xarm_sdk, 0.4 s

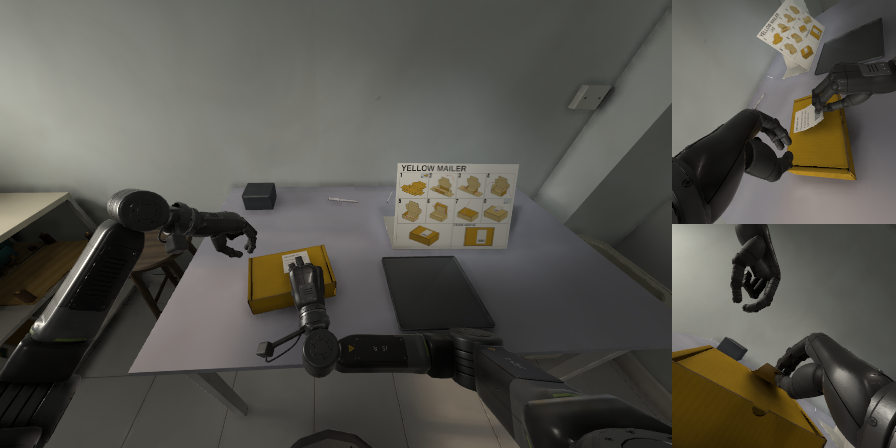R 507 -26 110, 85 1 -53, 53 1 85, 0, tips 15 42 123, 24 52 125, 6 53 125, -10 43 56, -22 41 51. L 542 99 177, 4 -12 -99, -47 87 -12, 9, tips 16 -39 121, 23 -62 124, 6 -63 123, -10 -40 64, -21 -39 58. Base. Head -15 36. Camera 120 -21 592, 73 -21 -65, -25 -97 2
right.set_servo_cartesian([506.9, -25.9, 110.3, 122.0, 0.1, 90.8])
right.set_gripper_position(0)
right.move_thumb(15.2, 42.0, 123.3)
right.move_index(23.7, 52.4, 124.8)
right.move_middle(6.4, 52.8, 124.6)
right.move_ring(-10.0, 43.0, 55.6)
right.move_little(-21.8, 41.3, 50.8)
left.set_servo_cartesian([541.8, 99.3, 177.2, -173.1, -1.4, -151.8])
left.set_gripper_position(79)
left.move_thumb(16.0, -38.5, 120.8)
left.move_index(22.9, -62.4, 123.8)
left.move_middle(6.4, -62.5, 123.2)
left.move_ring(-9.9, -40.1, 64.4)
left.move_little(-21.3, -39.4, 57.9)
base.move(0.0, 0.0, 0.0)
head.move(-14.6, 35.6)

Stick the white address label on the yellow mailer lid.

right.set_servo_cartesian([500.1, -27.0, 92.8, 122.1, 0.1, 90.8])
right.move_thumb(16.8, 54.4, 118.6)
right.move_index(21.9, 45.3, 122.2)
right.move_middle(5.7, 46.0, 121.3)
right.move_ring(-10.3, 42.4, 55.7)
right.move_little(-21.3, 40.9, 51.5)
left.set_servo_cartesian([573.5, 55.9, 140.5, -181.1, -5.2, -166.6])
left.set_gripper_position(217)
left.move_thumb(15.0, -26.5, 123.8)
left.move_index(23.9, -66.4, 124.8)
left.move_middle(6.3, -66.5, 125.2)
left.move_ring(-9.9, -40.1, 66.4)
left.move_little(-21.3, -39.4, 59.9)
base.move(0.1, 0.1, 0.0)
